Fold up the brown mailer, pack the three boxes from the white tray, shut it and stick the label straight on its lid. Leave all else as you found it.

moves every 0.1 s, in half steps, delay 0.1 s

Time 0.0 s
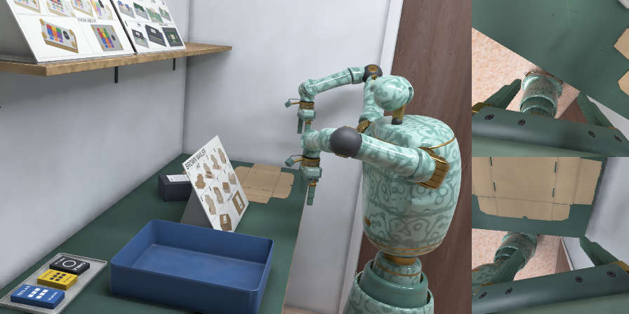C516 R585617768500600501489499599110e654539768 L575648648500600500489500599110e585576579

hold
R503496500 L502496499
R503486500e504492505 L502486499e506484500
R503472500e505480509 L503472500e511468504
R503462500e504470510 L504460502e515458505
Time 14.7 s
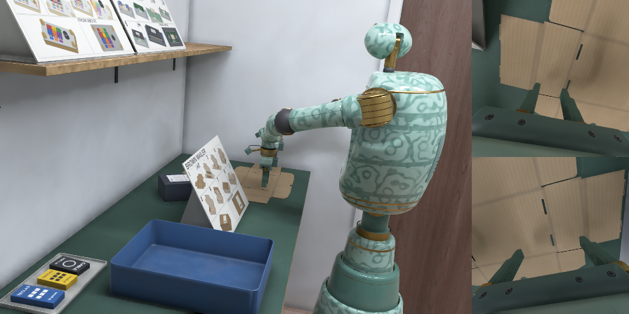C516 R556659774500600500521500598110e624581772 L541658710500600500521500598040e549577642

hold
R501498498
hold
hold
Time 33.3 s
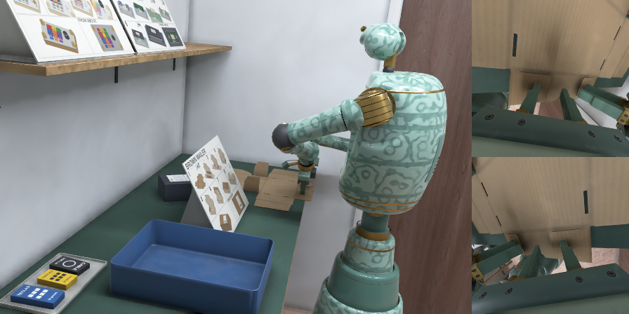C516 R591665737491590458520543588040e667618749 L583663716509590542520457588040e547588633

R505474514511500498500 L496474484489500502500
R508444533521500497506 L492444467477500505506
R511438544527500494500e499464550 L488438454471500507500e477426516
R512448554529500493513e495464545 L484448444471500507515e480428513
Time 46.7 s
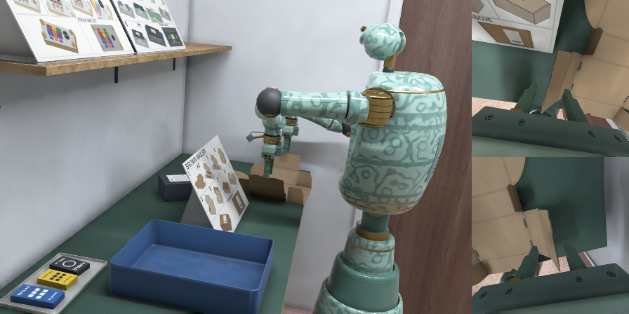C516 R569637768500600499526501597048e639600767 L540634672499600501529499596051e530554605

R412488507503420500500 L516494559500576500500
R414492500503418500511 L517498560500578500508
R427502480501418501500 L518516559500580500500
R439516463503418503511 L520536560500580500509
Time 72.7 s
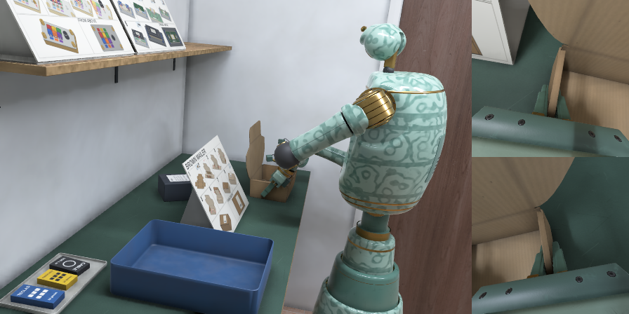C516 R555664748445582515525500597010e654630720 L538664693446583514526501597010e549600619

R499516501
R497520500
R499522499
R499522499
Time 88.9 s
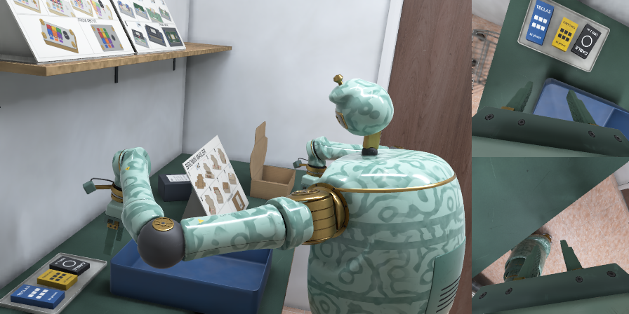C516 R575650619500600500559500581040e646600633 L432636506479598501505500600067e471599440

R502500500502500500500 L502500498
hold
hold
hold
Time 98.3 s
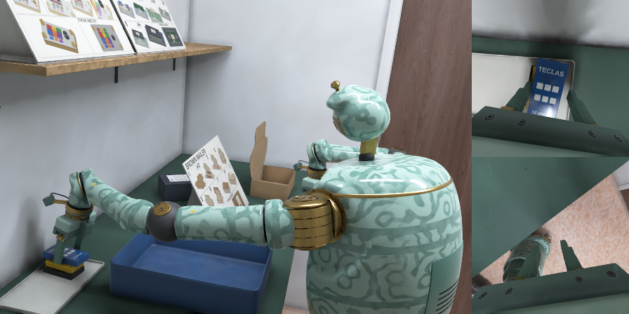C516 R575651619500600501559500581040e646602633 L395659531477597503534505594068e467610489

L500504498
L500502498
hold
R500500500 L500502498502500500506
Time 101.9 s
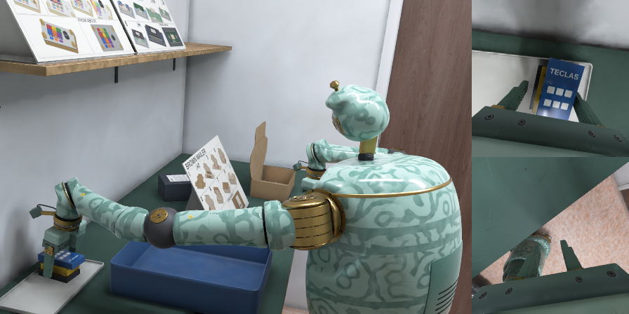C516 R575651619500600500559500581040e646602633 L392663523481598508532499595084e466612484

L500508498
hold
hold
L500504500500502500460
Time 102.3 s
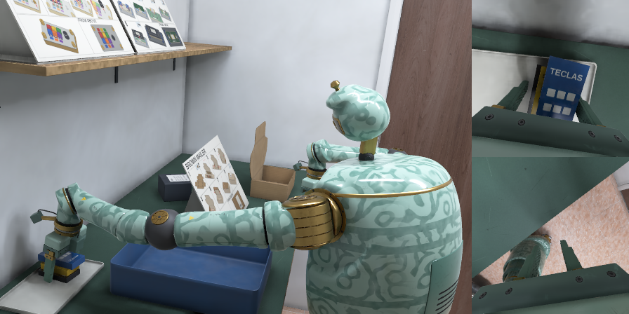C516 R575651619500600500559500581040e646602633 L392666523481598508532499595084e467612485

L500504500500502500460
L502504498500500500460
L502504498500500500490
L500498500500500500490
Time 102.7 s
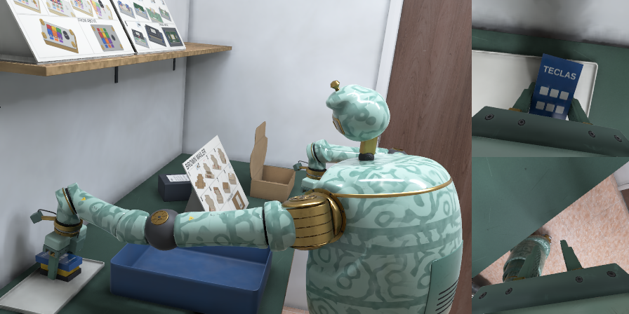C516 R575651619500600500559500581040e646602633 L392666523481598508533498594054e467613484

L500464500500500500490
L500424500
L502432498
L502468500
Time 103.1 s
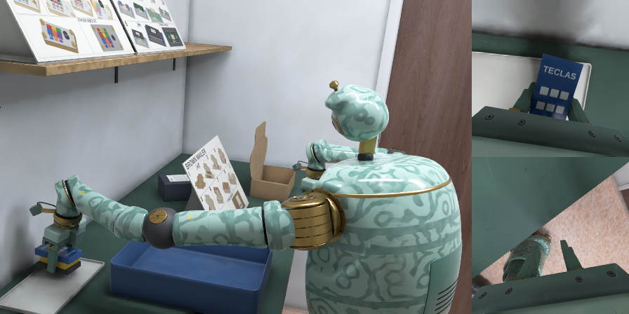C516 R575652619500600500559500581040e646602633 L392658523481598508533498594054e466610483

hold
hold
hold
hold
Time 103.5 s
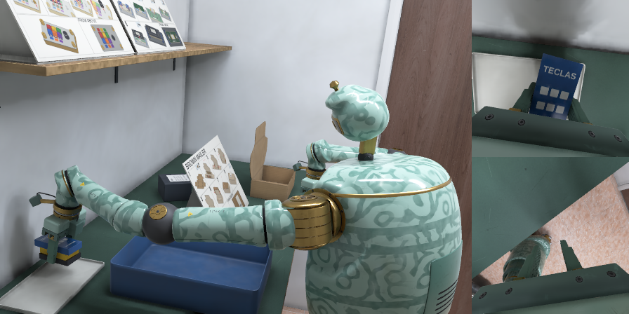C516 R575652619500600500559500581040e646602633 L392654523481598508533498594054e466608483

hold
R488498500500478504500 L528454499
R476496499498456506497 L558414498500502500500e493494428
R474494497498448506500 L582418493500508500500e495490418
R474494499500446508500 L598442494502512496500
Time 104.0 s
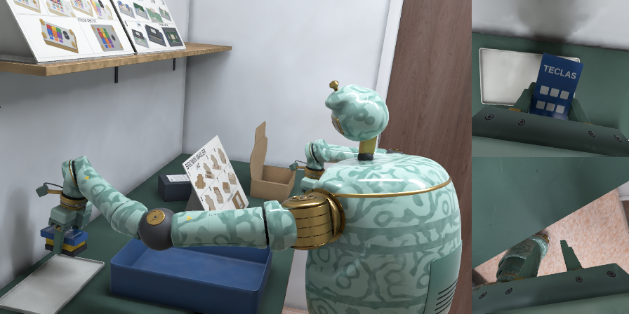C516 R572651619498600499545502589038e644603634 L398645523480598508533499594054e465608475

R474496501500448508500 L608464496500516496500
R474496501498448508500 L616476500500520496500
R474496499498448508500 L621488516500530496500
R474494499500448508497 L621496532500542496500
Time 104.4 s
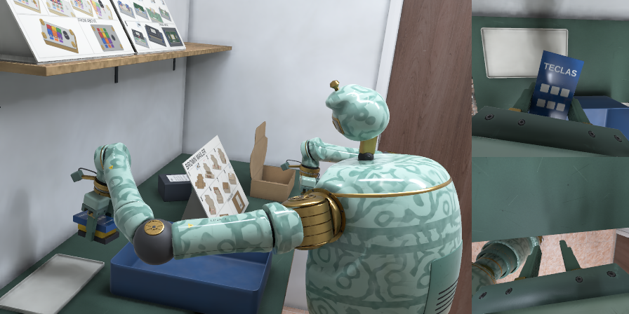C516 R566650619493600496505504600037e641606634 L421636522481597511544499590054e466607458

R474496501500448508500 L620500540500548496500
R474496501498448508496 L620498542500550496500
R474494499500448508500 L620498542500552496500
R474496499500448508500 L620498542500550498500
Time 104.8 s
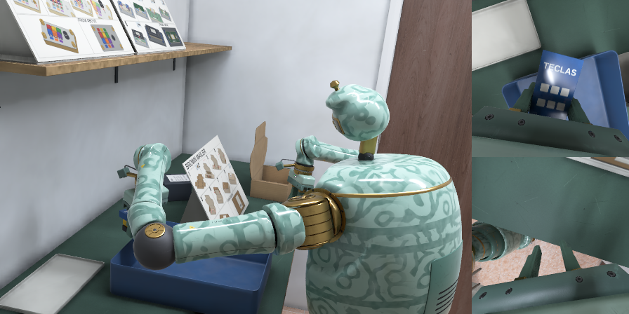C516 R560650619490599491465505594037e636609634 L447636530486598516572499570054e467607455

R474496499498448508500 L620498542500550498500e495512538
R476496499498448508500 L622500542500550498500
R476496501500448508500 L620500542500550498500
R476494501500452508500 L622498542500550498500
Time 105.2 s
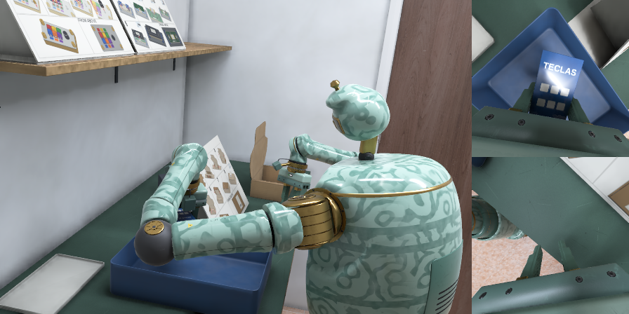C516 R554649619489598485431503572033e631612634 L473636539493598519592499538054e466609463

R486496499500472506497 L622498540502550498500e501510578
R496498498500492502500 L622498540502550498500e505514586
L621498538500550498500e514510596
L611496536500546498500e519506593
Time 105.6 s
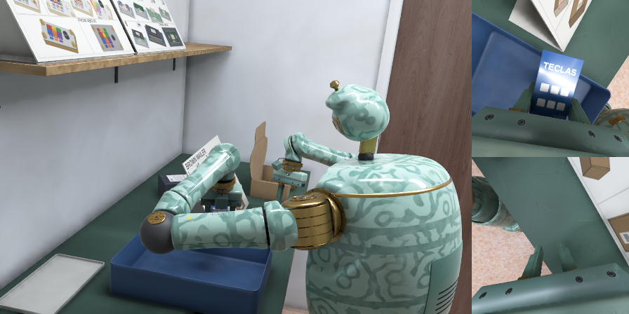C516 R551648619489598482416500554030e627613634 L499636548501598521600499501054e466611480

R502500500 L571498521500530498500
hold
hold
hold
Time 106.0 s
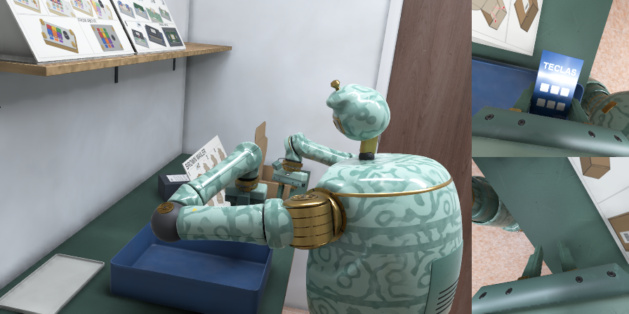C516 R551648619489598482416500555030e627613634 L515636553505598519598499479054e468612493

L502498500
hold
L502498500
R502498500 L502498500
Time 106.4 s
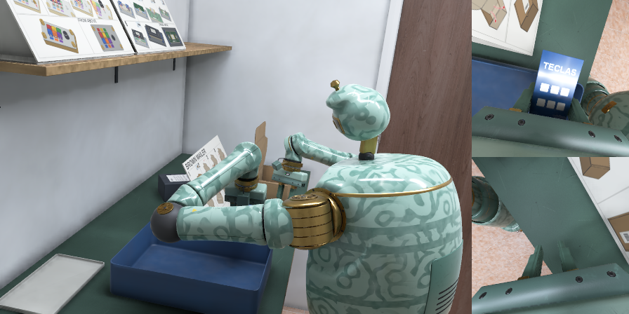C516 R551648619489598482416500555030e627613634 L515636553506598519598498479054e468612493

hold
L502498500
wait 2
R502496498 L502494498e498488496
R502486498e504482498 L502484498e493454486
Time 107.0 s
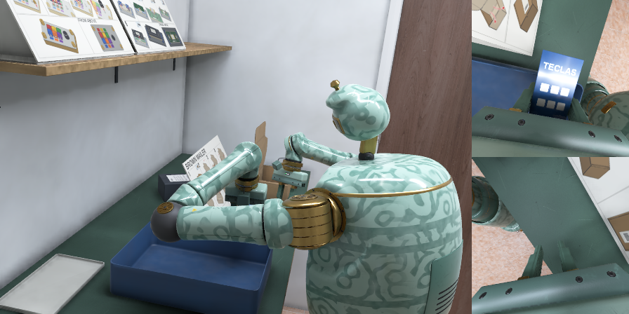C516 R551648620489598482416500555030e627613634 L515636553506598519598498479054e468612493

R502472498e506462498 L502472498502500500500e495426480
R502458498502498502500e506446496 L502460498e499416478
R502450498e506440494 L500450498e503414480
R502448498e504442492 L500448498e507418484
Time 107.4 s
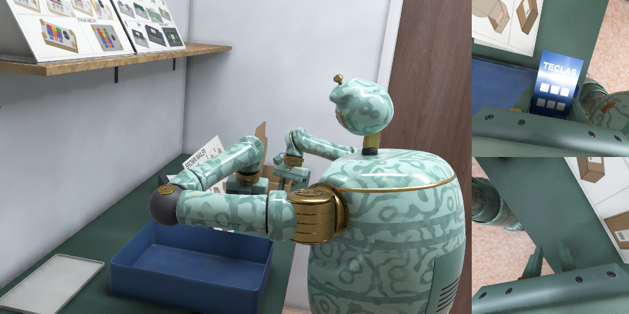C516 R551642619488598483416499554030e628605633 L515630553506598520598499479054e468598490

R500456498e502448492 L502456498500500502500e507432486
R500460500e502452492 L500460498e510442488
R500460500e502454492 L500460500e510444488
R500460498e502454492 L500458500e510444488
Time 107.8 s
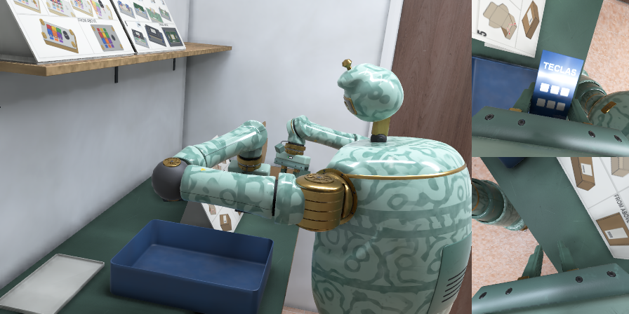C516 R552632619488598483416499554030e629593631 L515620553505598520598499479054e469582486

R502460498e502454492 L500458498e510444488
R500460500e502454492 L500458498e508446488
R500460500e502454492 L500460500e508448490
R500460500e502456492 L500460500e508450492
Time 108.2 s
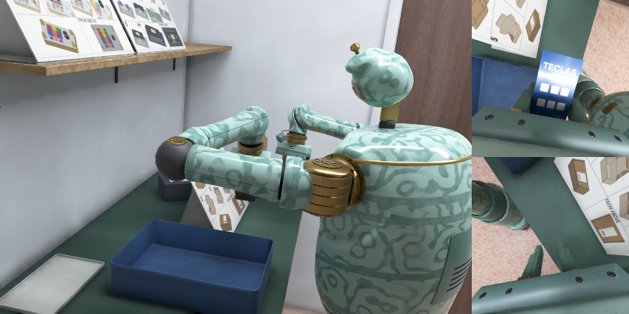C516 R552623619488598483416499554030e629583629 L515611553505598520598499479054e471569484

R500460500e500456492 L500460500e508450492
R500462498e500458492 L502462500e508450492
R500460500e502456492 L500460500e508446492
R502464500e502456492 L500462500e508446492
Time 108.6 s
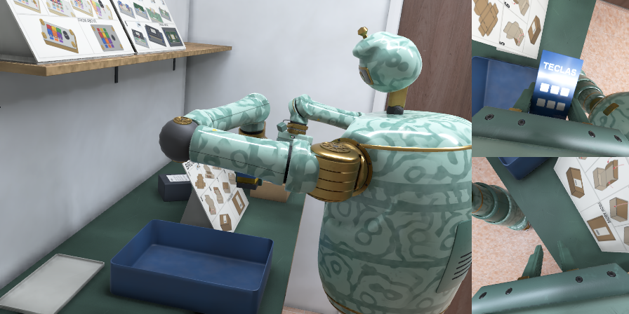C516 R551615619488598483416499554030e629573628 L515603553505598520598499479054e473558482

R500472498498500500500e502460492 L500470498e508454492
R500486498e500476494 L500484498500500498500e502468496
R500496500 Le502488498
hold
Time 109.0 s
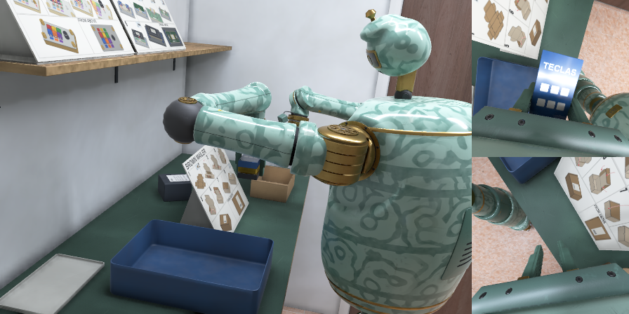C516 R551609619488598482416500554030e629565626 L515597553506598520598499479054e475548481

hold
hold
hold
B500499500
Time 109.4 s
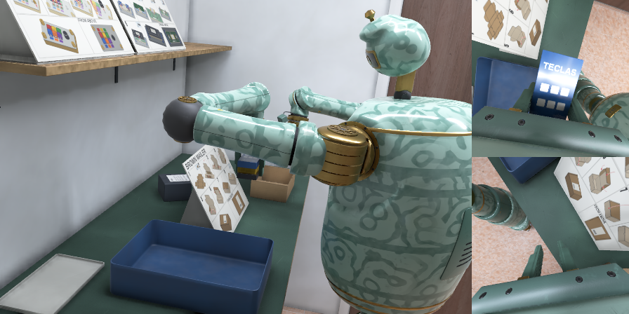C516 R551609620488598482416500554030e629565626 L515597553506598520598498479054e475548481

B502494501
B504488503
B505482506
B507475508
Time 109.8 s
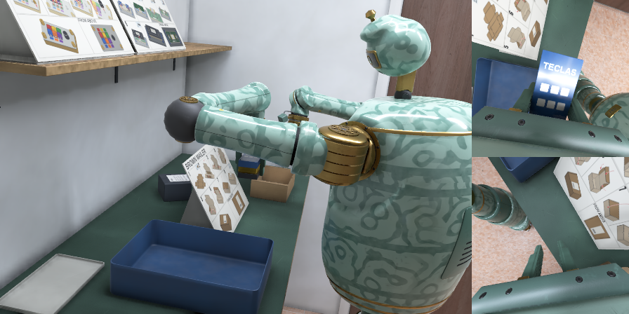C516 R552609621489598482416500554030e630565629 L516597555506598520598498480054e476548483

B509468509
L502498502 B511463511
B513458513
B515452514
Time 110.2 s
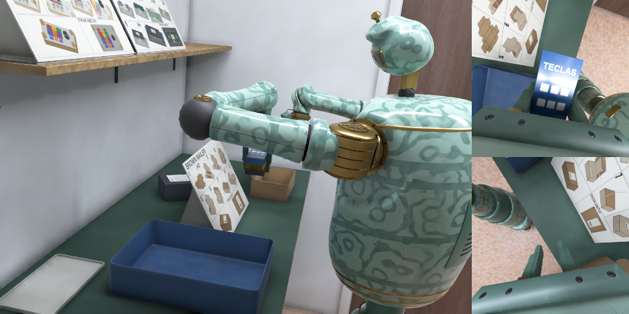C516 R555609632489598482414500551030e633565642 L521596565505598520598498482054e483548491

B516447516
B517443517
B518440517
B519438518
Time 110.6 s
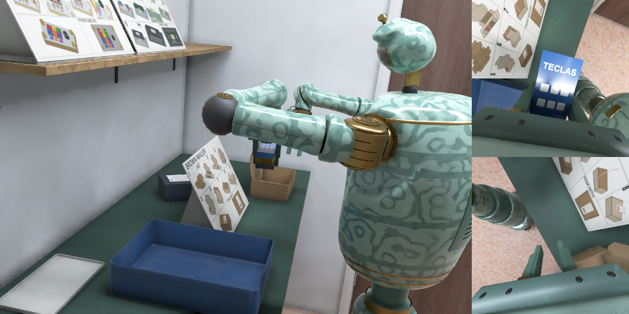C516 R560609651490598482412500547030e637565664 L529597583504598520599498487054e495548507

B520435520
B521433520
B521432520
B521432520
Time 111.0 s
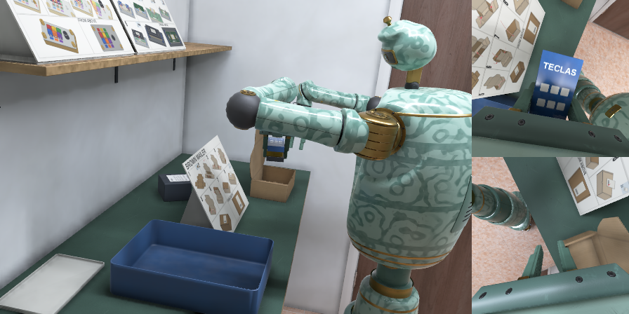C516 R565609675491598481409500542030e641565693 L538596605503598521600498493054e508548527

B521433520
B520434520
B520435519
B519437519
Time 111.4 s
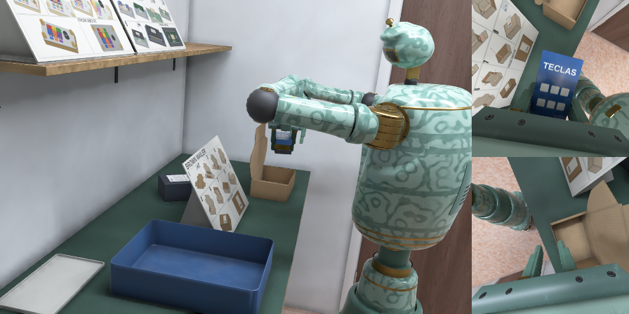C516 R568609701492598480407500536030e643565723 L546597628502598521600498499054e521548549

B518440518
B517444517
B516449515
B514453514
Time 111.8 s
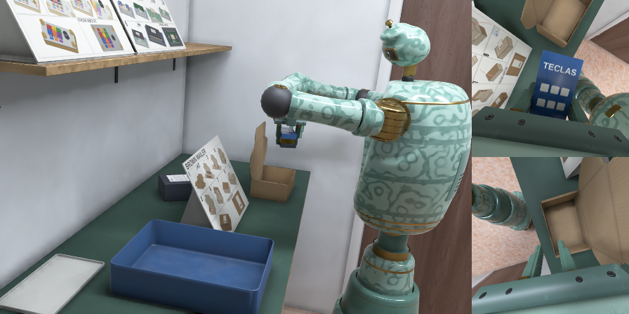C516 R570609723493598480405500531030e643565749 L552597650501598521600498505054e531548569

B513458513
B511463511
B509469509
B507475507
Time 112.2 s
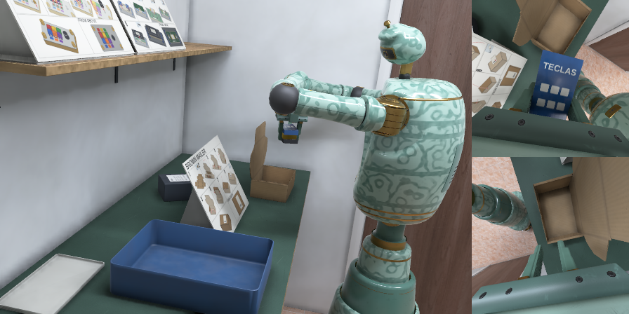C516 R570609739494598480404500527030e643565768 L555597666500598521600498509054e538548584

B505482505
B504489503
hold
hold
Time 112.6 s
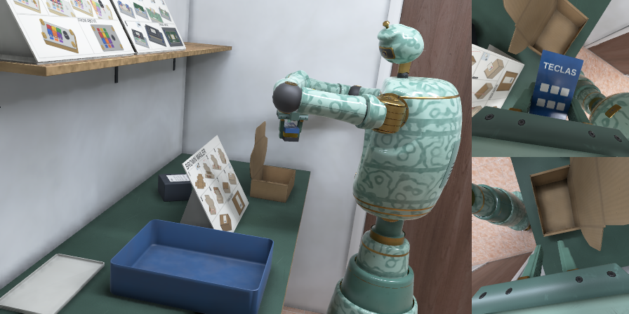C516 R570609747494598479403500525030e642565777 L556596673499598521599498510054e540548591

hold
hold
hold
hold
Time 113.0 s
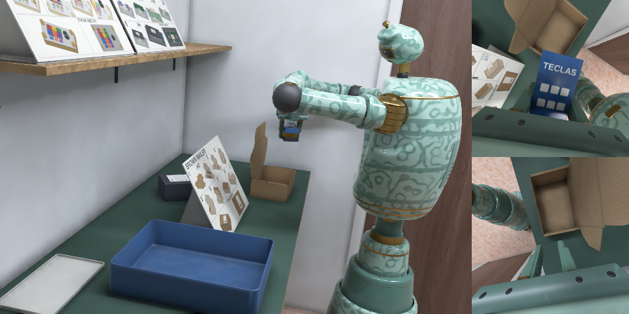C516 R570609746494598480403500525030e642565777 L556596672499598521599498510054e540548591

hold
hold
hold
hold
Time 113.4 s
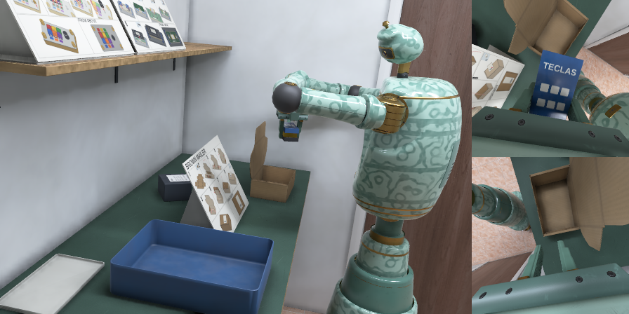C516 R570609746494598480403500525030e642565777 L556596672499598521599498510054e540548591

E494502
E473507
E441514
E408522
E383528
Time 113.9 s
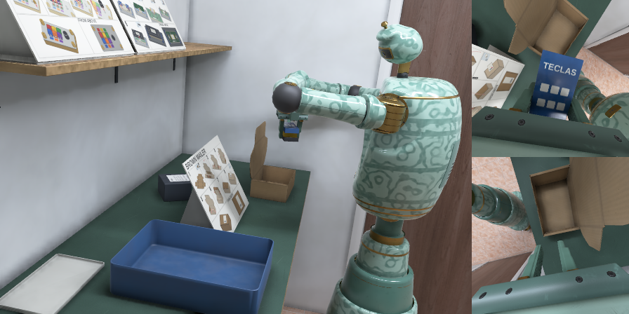C516 R570609746494598480403500525030e642565777 L556596672499598521599498510054e540548591

E372531
E377529
E396525
E428517
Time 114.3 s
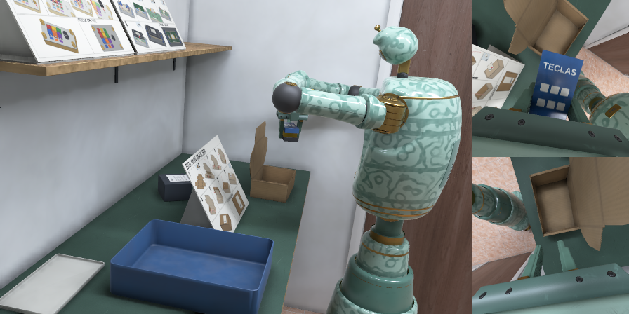C516 R570609746494598480403500525030e642565777 L556597672499598521599498510054e540548591

hold
hold
hold
hold
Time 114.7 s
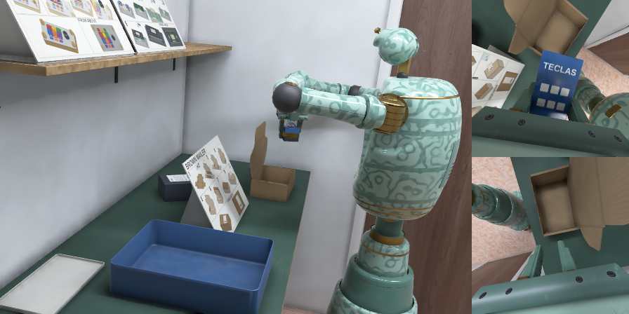C516 R570609746494598480403500525030e642565777 L556597672499598521599498510054e540548591

hold
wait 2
L501530530500508500500
L502560564500516500500
L504572577501518502500
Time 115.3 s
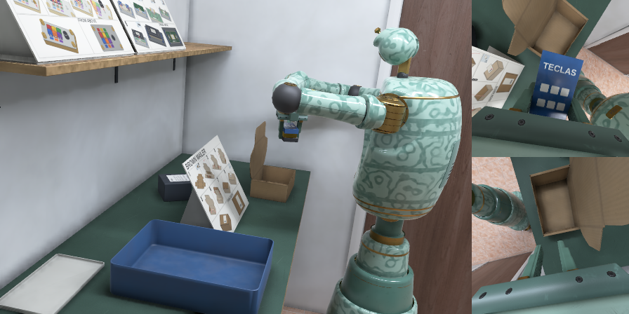C516 R570609746494598480403500525030e642565777 L556599675500598521600498508054e540550594

L504572577502518503500
L504570573501518502500
L504568573503518501500
L503570575504518502500
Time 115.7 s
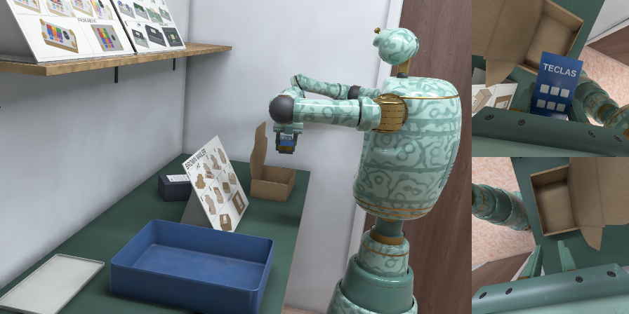C516 R570609746494598480403500525030e642565777 L556615692503598519600499494054e541561610

L503570575502518503500
L503570575502518503500
L502570574503518501500
L495574564503514501500
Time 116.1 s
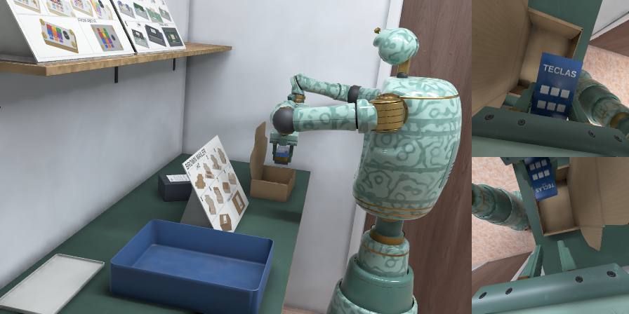C516 R570609747494598480403500525030e642565777 L556631708505598519598499480054e547573626

L486580551502508503500
L490584528
L498584508
L503576501
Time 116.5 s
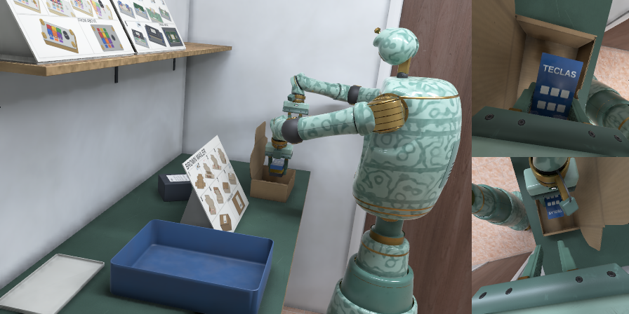C516 R570609747494598480403500525030e642565777 L554649719506598519596499473054e556584638

L502566499
L502548499
L502532499
L500518500
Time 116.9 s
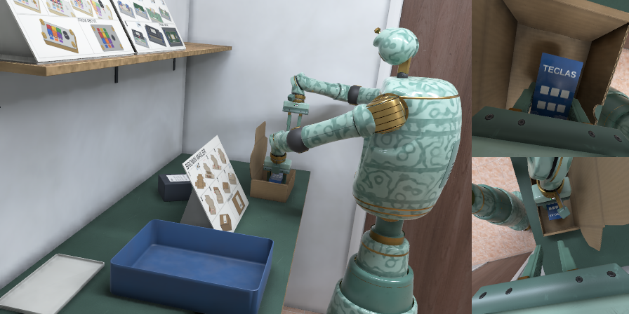C516 R570609747494598480403500525030e642565777 L554664719505598520596500473054e562591639

L502508499500500500514
L500502500
hold
hold
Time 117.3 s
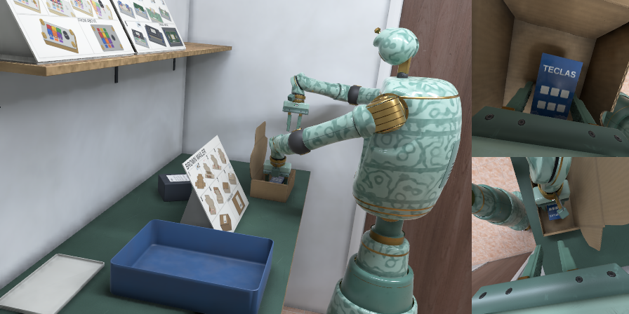C516 R570609746494598480403500525030e642565777 L554666719505598520596500473068e563592640

L502490499
L500446500
R497500502 L499398498500500500494
R476506514 L498384479496500501500e450438473
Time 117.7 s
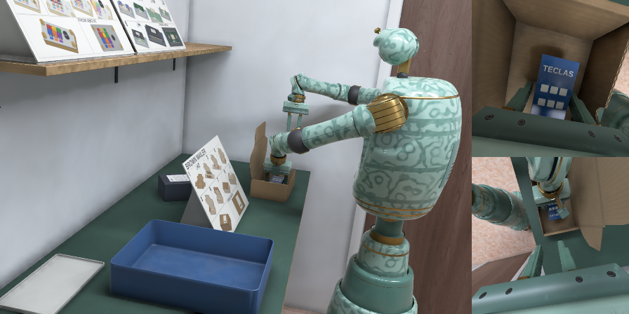C516 R570609747494598480403500525030e642565777 L554662720505598520596500473068e561590639

R453512527499500498500 L495392457489500502488e451432468
R440516533501502497500 L490404429483500504500
R439516535 L487416410484500501493
R440516536 L477434402502500496500
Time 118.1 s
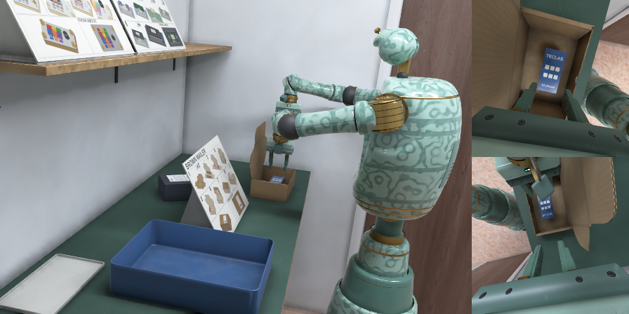C516 R561612752496598479403502526030e635566773 L553638711502599514596501474052e550577631

R440514536500500500503 L465450400525500490494
R439516535 L456460397537500487500
R444514531502502499500 L452466402543500485495
R466510518 L441474424545500484500
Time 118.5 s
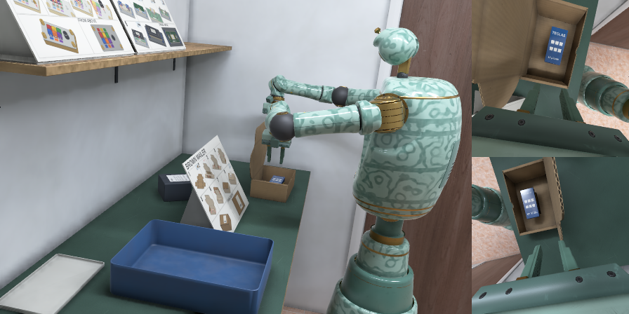C516 R548615760497598478403503526033e622566764 L546626689507596528596501474039e542574601

R490504507 L427486453545500484500
L411504491545500484500
L404518515540498485500
L433516515525498490500
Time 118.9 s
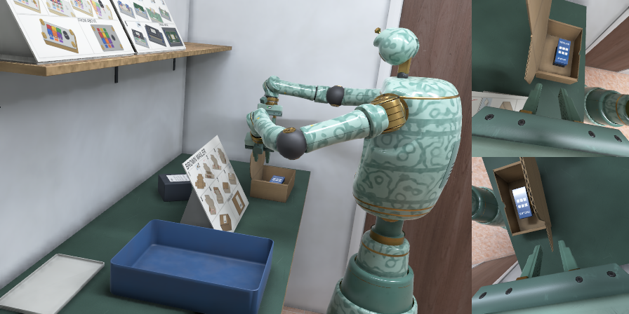C516 R544617762497598479404503527033e616566759 L531622679518579558596498473034e546582579

L473506506512498497497
L496500501504498499497
hold
R500498500
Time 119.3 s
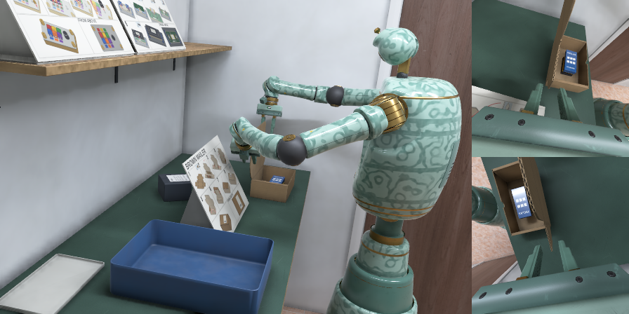C516 R544617762497598479404503527033e616566759 L521624681521571568596497473031e547586581

hold
hold
hold
hold
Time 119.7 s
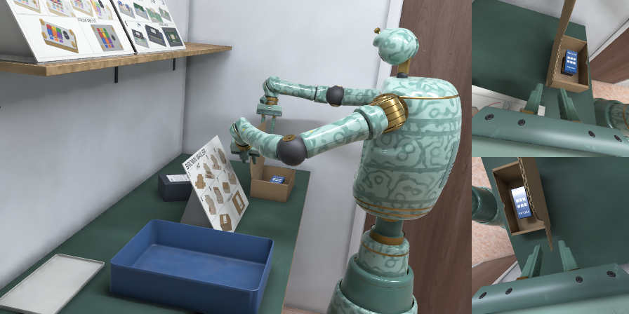C516 R544617762497598479404503527033e616566759 L521625681521571568596497474031e547586581

hold
hold
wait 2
R501532494500500500495 L507524522500500500497
R502560489500500500489 L517546542500500500491
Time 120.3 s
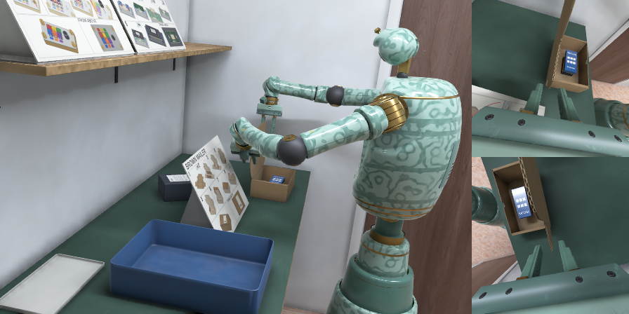C516 R544617762497598479404503527033e616566759 L521625681521571568596497474031e547586581

R502552492 L515540536
R501526494500500500478 L506520520501500502478
L503506505
R502502496
